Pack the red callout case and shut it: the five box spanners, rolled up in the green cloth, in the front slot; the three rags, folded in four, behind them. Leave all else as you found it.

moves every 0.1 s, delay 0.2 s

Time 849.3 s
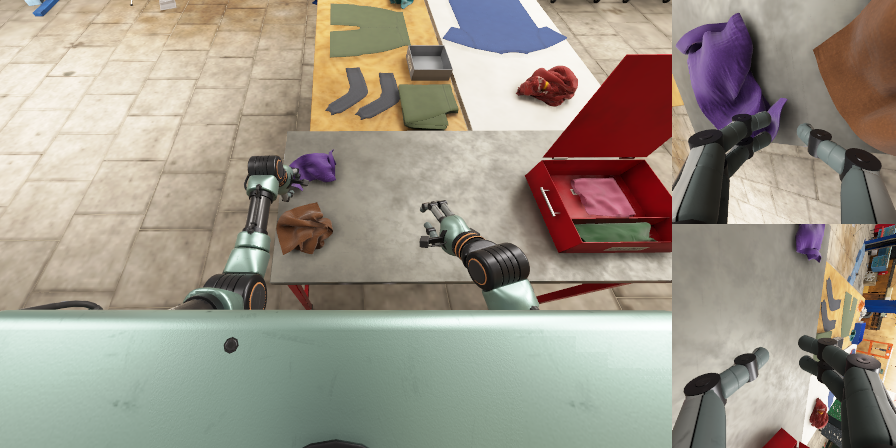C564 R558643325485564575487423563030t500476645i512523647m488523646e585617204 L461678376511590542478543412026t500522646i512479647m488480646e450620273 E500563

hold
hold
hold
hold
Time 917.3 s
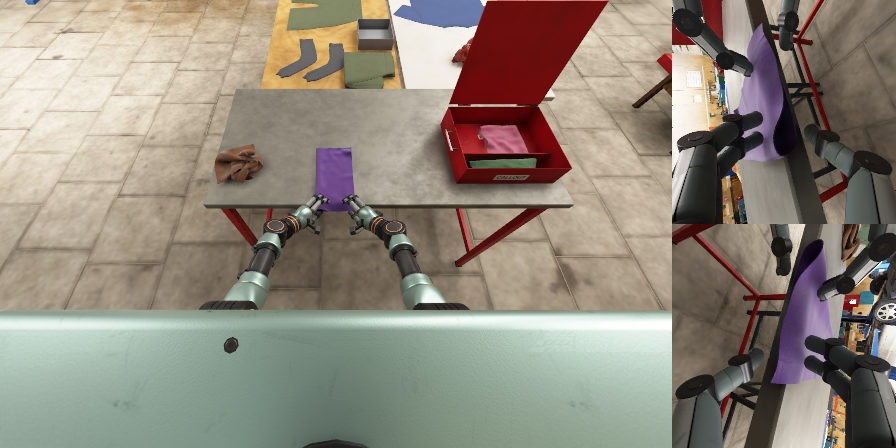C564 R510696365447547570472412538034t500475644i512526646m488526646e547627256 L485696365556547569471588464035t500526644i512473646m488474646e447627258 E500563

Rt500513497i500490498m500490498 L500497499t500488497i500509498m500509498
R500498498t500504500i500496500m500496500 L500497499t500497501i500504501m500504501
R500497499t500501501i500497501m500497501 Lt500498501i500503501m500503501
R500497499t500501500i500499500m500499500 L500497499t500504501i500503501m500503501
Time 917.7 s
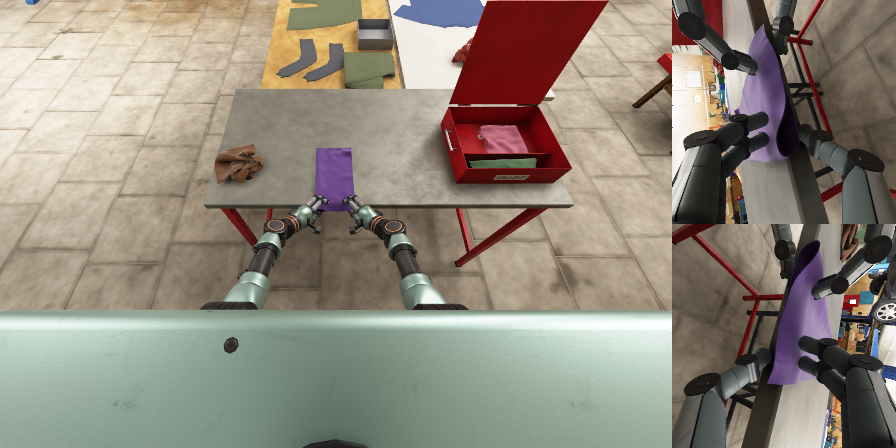C564 R510696365447547570472412538021t500482644i512520645m488519645e547627256 L485696365555547569471588463024t500520644i512479646m488480645e447627257 E500563

R500498498t500511497i500492498m500492498 L500498498i500505500m500505500
R501498498t500514495i500490497m500490497 L500498498t500494499i500504499m500504499
R501497498t500517492i500486495m500486495 L499498498t500485496i500508497m500508497
R501497498t500514494i500488496m500488496 L499497498t500498500i500503500m500503500
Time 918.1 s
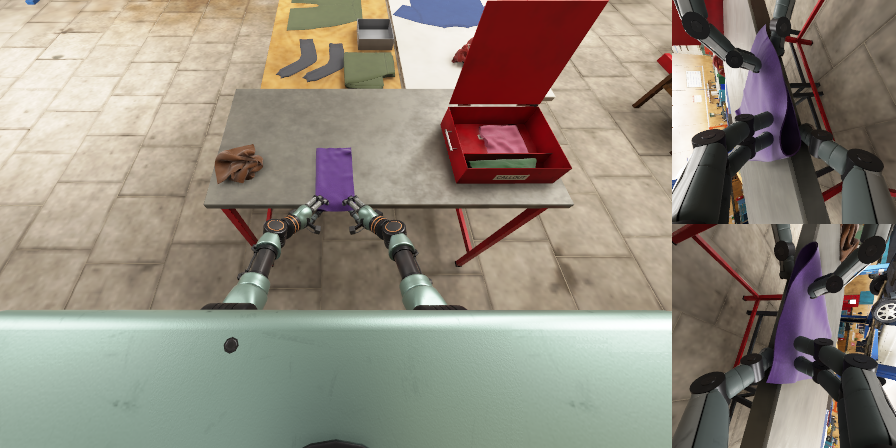C564 R510695364447547570472412538009t500488642i512514644m488514644e547627255 L485695365555547569471588464022t500522645i512483646m488483646e447627257 E500563

Rt500512495i500489497m500488496 L499497498t500498501i500503501m500502501
R501500498t500513494i500488496m500488496 Lt500500502m500501502
R501498498t500511495i500489496m500489496 L500498498i500504501m500503501
Rt500514493i500487495m500487495 Lt500496500i500504500m500505500
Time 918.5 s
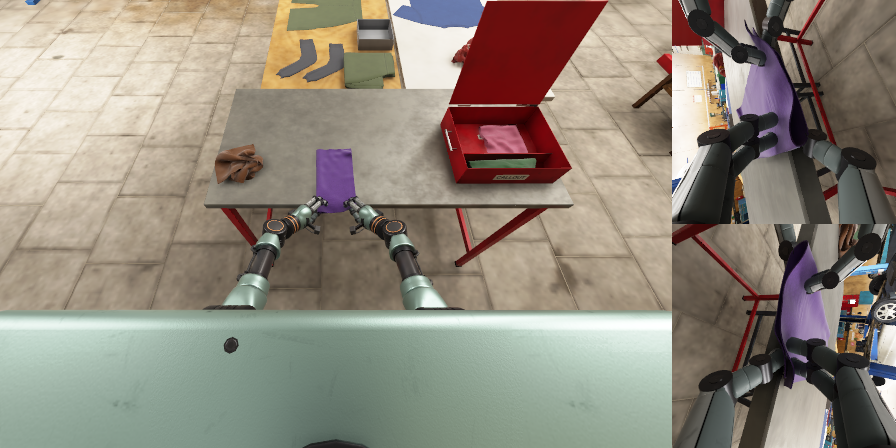C563 R510695364447547570472412538000t500494641i512510644m488510644e547627254 L485695365555547569471588464012t500516645i512487646m488487646e447627256 E500563

R500498499m500487495 L500497499t500495500i500505500m500506500
Rt500510496i500490496m500491497 Lt500495500i500505500m500506500
Rt500504499i500494498m500495499 Lt500495500i500505500m500506500
Rt500503500i500495499m500496499 Lt500494500i500505500m500507500
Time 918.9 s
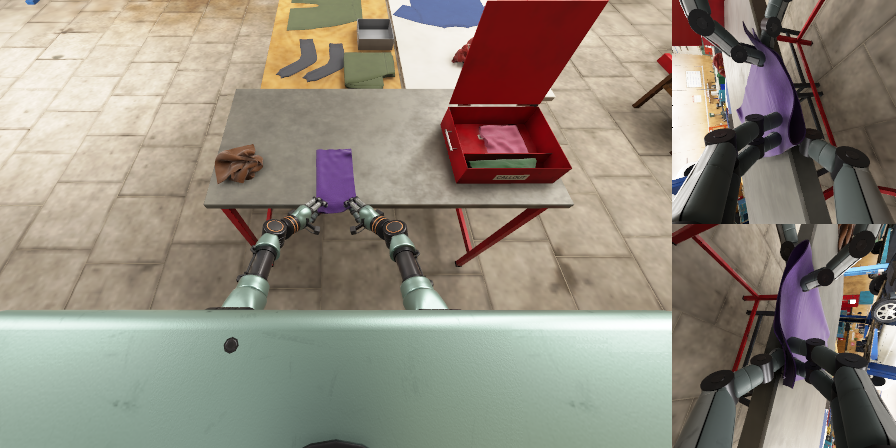C564 R510694364447547570472412538000t500494641i512510645m488509644e547627254 L485694364555547569471588463004t500512646i512492647m488491647e447627255 E500563

Rt500504499 Lt500493499i500506500m500508499
Ri500494498m500495498 Lt500492499i500507499m500504498
Rt500505498m500494498 Lt500490498
Lt500486493i500510495m500514494
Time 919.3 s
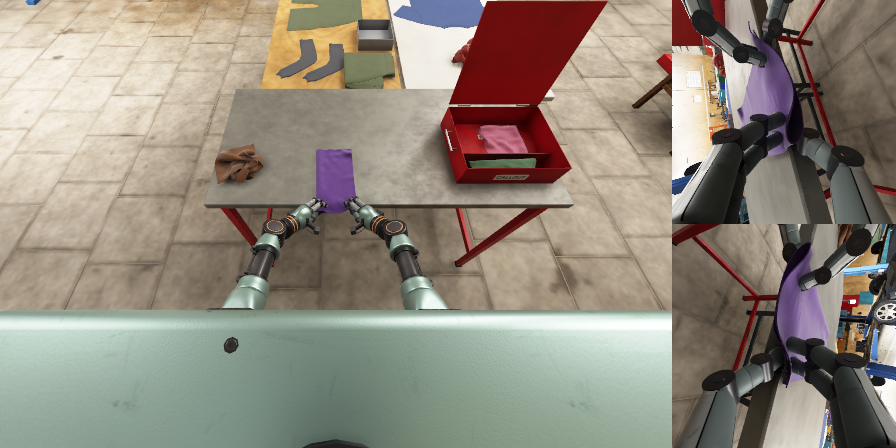C563 R510694364447547570472412538000t500494643i512510645m488509645e547627254 L485694364556547569471588463001t500511648i512494649m488492649e447627255 E500563

Lt500477488i500518491m500521491
R501500500 Lt500470482i500524487m500527487
hold
hold
Rt500506498
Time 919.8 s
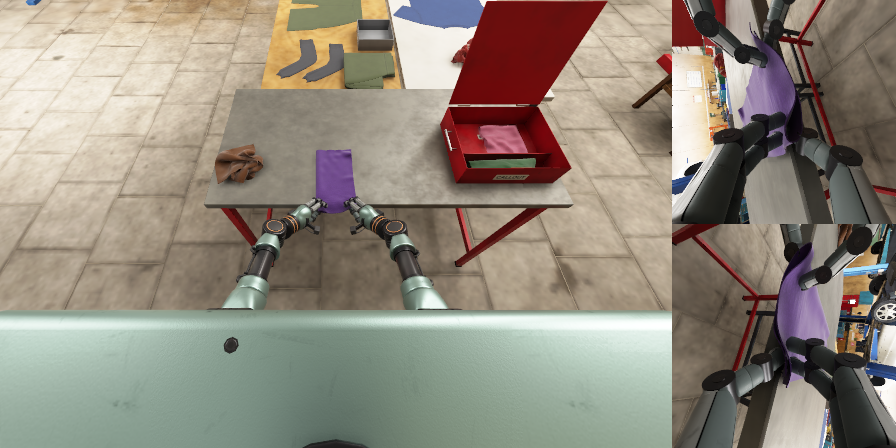C563 R511694365447547570472412538000t500493643i512510645m488509645e547627255 L485693365556547569471588464000t500510647i512494648m488494648e447627255 E500563

hold
Ri500493498
R500498500 L500500501
R500496500 L500498501
R499494500 L499496501
R499493500m500493498 L499494501
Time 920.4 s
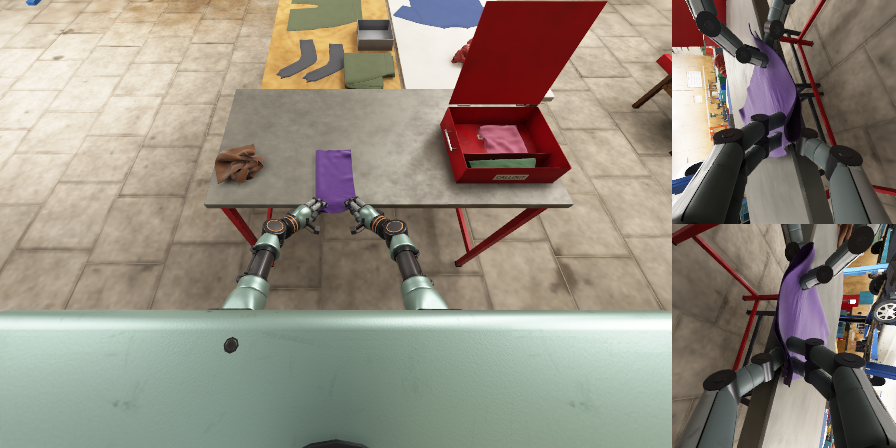C563 R511694364447547570472412538000t500494643i512510646m488509645e547627254 L485693364556547569471588464000t500510647i512494648m488496648e447627255 E500563

R500492499t500507497i500493497 L499493500
R500492499i500492497 L500493500t500472483
R500494498 L500493500
R500495499 L500494499t500475485i500519489m500520489
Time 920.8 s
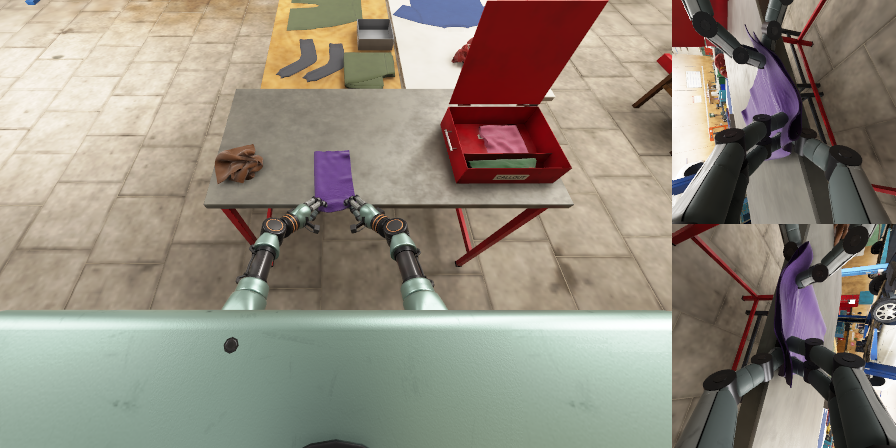C564 R510691364447547570472412538000t500493643i512510646m488508646e547628251 L485691364556547569471588463000t500509646i512496647m488497647e447628253 E500563

R500496498m500493497 L500496498t500480490i500515493m500515493
R500496498 L500497499t500485493i500511495m500511495
hold
hold
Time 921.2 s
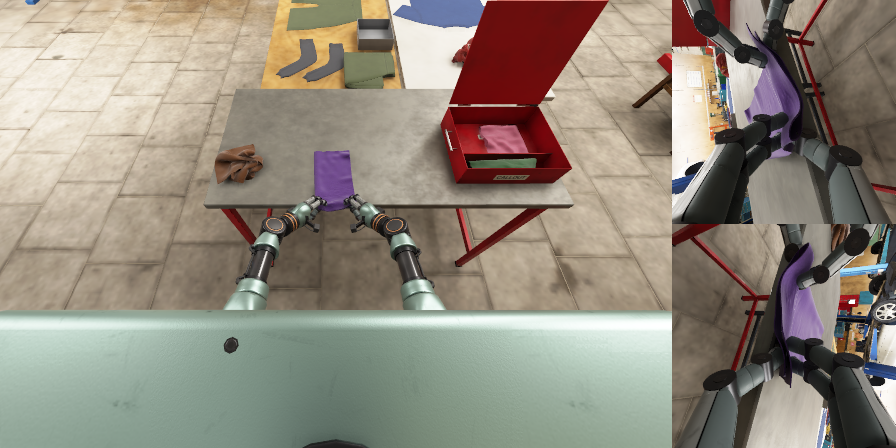C564 R510689364447547570472412538000t500493643i512510646m488508646e546628250 L485689364555547569471588463000t500509647i512496647m488497647e447628252 E500563

L500499499
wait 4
R500499498
hold
hold
hold
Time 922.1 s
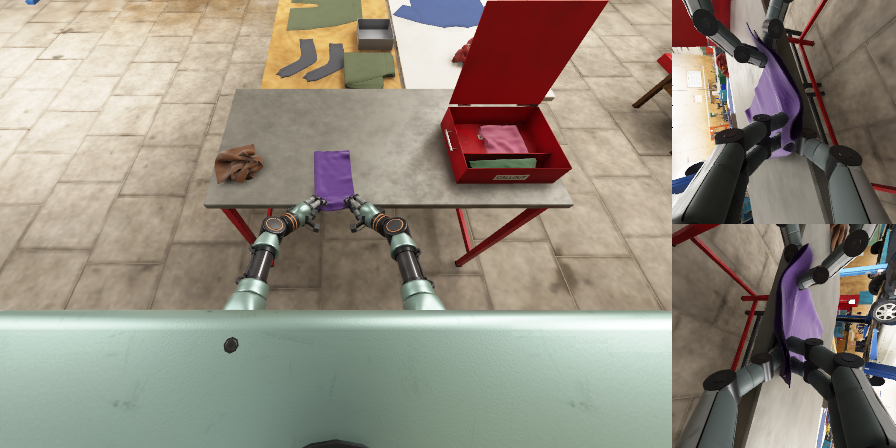C564 R510689363447547570472412538000t500493643i512510646m488508646e546628250 L485689364556547569471588464000t500509647i512496647m488497647e447628252 E500563

R500492502499500502500 L499492502499499500500
R499485505498500504500 L498485505498498499500
R498477508497500505500 L498477507497497498500
R498471510495500507500 L497471509496497497500
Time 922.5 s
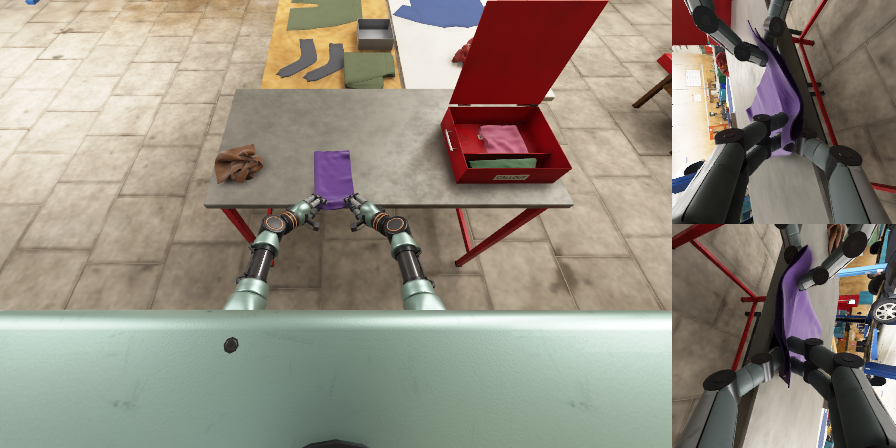C564 R510686365446547570474412539000t500493643i512510646m488508646e546628250 L484686365555548569472588462000t500509647i512496647m488497647e448628251 E500563

R497467511494500508500 L496468510495496496500
R497468510495500507500 L496468510495496497500
R497467509495500508500 L497467509495497497500
R497469507495500508500 L497468507495497497500
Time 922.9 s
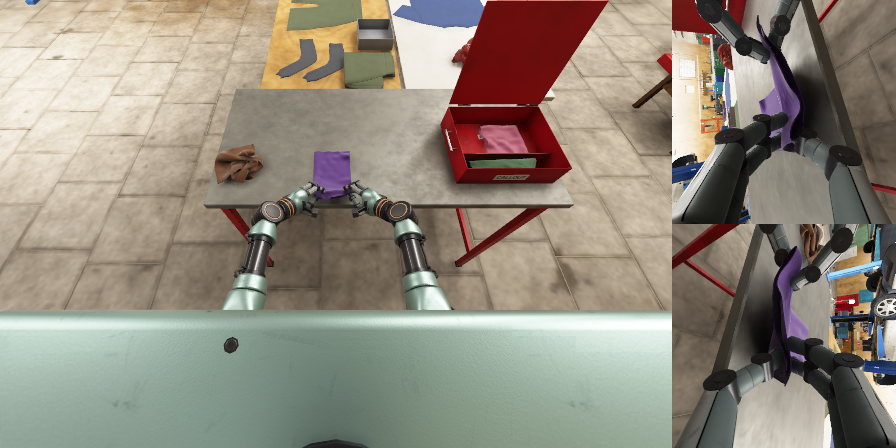C564 R509673369441546566484413546000t500493643i512510646m488508646e547627253 L483673370553550568478586454000t500509647i512496647m488497647e448628252 E500563

R497469506495500508500 L497468505496496497500
R497468504495500508500 L497468504496496496500
R497468502495500507500 L497469502496497496500
R497468502495500507500 L496468501495497497500
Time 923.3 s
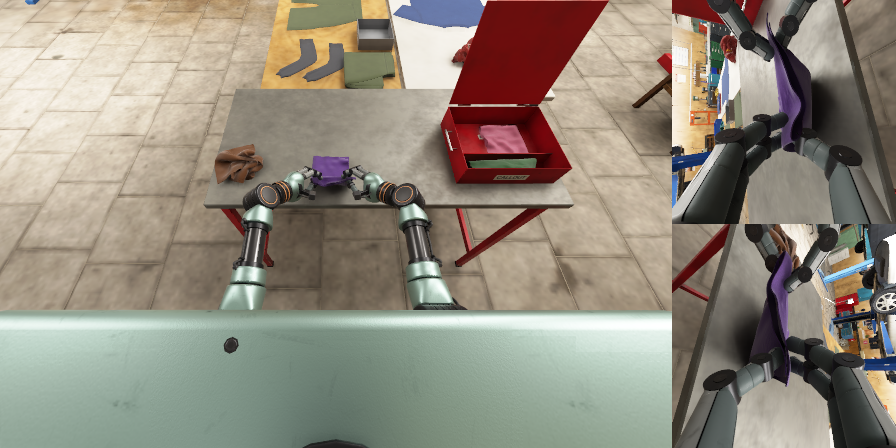C564 R507660372435544563494415553000t500493643i512510646m488508646e547627256 L482660372552552568485584447000t500509647i512496647m488497647e449627253 E500563

R497468502495500508500 L496468501495497497500
R497469501495500508500 L497468502496497496500
R497469501494500508500 L497468501496497496500
R497469501494500508500 L496469500495497497500
